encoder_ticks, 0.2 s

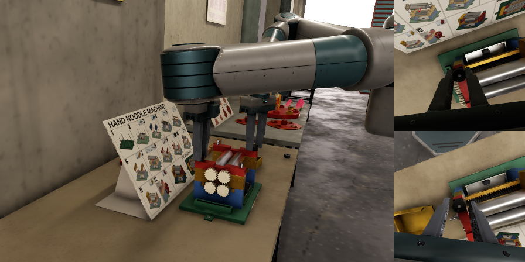R joints 102 2 -112 112 -86 67 119, 442 79 158, 0 -1 -100, 21 98 0, 40. L joints 81 54 -87 119 -97 89 -111, 521 280 158, 0 0 -100, 8 -100 0, 25. Torso joints 759. Base. Camera 8 1020 483, 56 -78 -27, -80 -59 5
3210,2076,779,3322,1066,2805,3400,40,2966,2666,1058,3402,943,3056,785,25,759,0,0,2048

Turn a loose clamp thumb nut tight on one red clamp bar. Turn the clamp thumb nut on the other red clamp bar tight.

3210,2076,779,3322,1067,2805,3403,40,2966,2667,1058,3402,944,3055,780,40,759,0,0,2048
